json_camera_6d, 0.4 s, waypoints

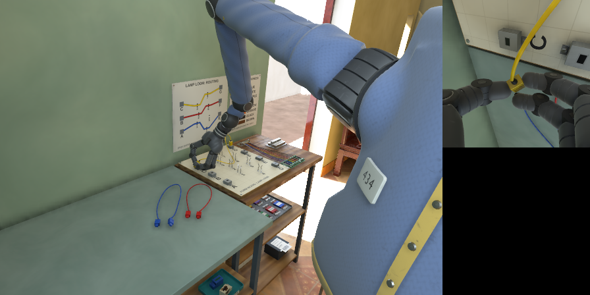R -116 76 1375, -58 74 34, 61 68 -42, 6, tips 0 -17 159, 15 16 160, -15 6 159. Base. Camera 684, 5 -92 -40
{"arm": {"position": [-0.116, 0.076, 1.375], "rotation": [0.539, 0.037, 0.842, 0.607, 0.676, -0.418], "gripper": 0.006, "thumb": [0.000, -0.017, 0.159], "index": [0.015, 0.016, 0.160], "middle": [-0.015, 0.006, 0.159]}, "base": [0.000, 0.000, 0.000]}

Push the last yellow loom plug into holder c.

{"arm": {"position": [-0.117, 0.066, 1.399], "rotation": [0.373, -0.474, 0.798, 0.777, 0.629, 0.010], "gripper": 0.000, "thumb": [0.000, -0.011, 0.156], "index": [0.015, 0.009, 0.157], "middle": [-0.015, 0.004, 0.157]}, "base": [0.000, 0.000, 0.000]}
